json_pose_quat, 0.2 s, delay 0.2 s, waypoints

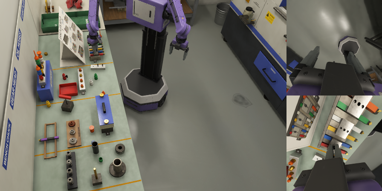R 513 -190 78, 0 0 -100, -99 14 0, 8. L 380 432 245, 0 0 -100, 0 -100 0, 94. Base. Camera 1646 858 1351, -57 -30 -76, -52 85 6
{"right": {"position": [0.513, -0.190, 0.078], "rotation": [0.001, 0.654, -0.756, -0.002], "gripper": 0.008}, "left": {"position": [0.380, 0.432, 0.245], "rotation": [0.000, 1.000, 0.000, 0.000], "gripper": 0.094}, "base": [0.000, 0.000, 0.000]}

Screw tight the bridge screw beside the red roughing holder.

{"right": {"position": [0.513, -0.191, 0.078], "rotation": [0.001, 0.688, -0.726, -0.002], "gripper": 0.000}, "left": {"position": [0.380, 0.431, 0.246]}}
